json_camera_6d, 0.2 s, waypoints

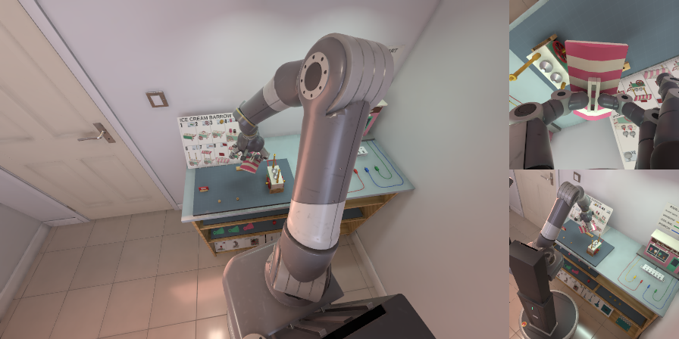R -7 -61 885, 6 44 90, -93 -30 21, 11, tips 0 -20 158, 30 101 174, 0 15 160, -30 108 170. Base. Head -21 52. Camera 882, 0 -62 -78
{"arm": {"position": [-0.007, -0.061, 0.885], "rotation": [-0.363, 0.845, -0.393, -0.930, -0.302, 0.210], "gripper": 0.011, "thumb": [0.000, -0.020, 0.158], "index": [0.030, 0.101, 0.174], "middle": [0.000, 0.015, 0.160], "ring": [-0.030, 0.108, 0.170]}, "base": [0.000, 0.000, 0.000], "head": [-0.372, 0.902]}

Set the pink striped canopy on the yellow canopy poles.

{"arm": {"position": [0.031, -0.068, 0.873], "rotation": [-0.149, 0.891, -0.430, -0.989, -0.130, 0.074], "gripper": 0.000, "thumb": [0.000, -0.017, 0.156], "index": [0.030, 0.101, 0.174], "middle": [0.000, 0.010, 0.158], "ring": [-0.030, 0.111, 0.168]}, "base": [0.000, 0.000, 0.000], "head": [-0.357, 0.904]}
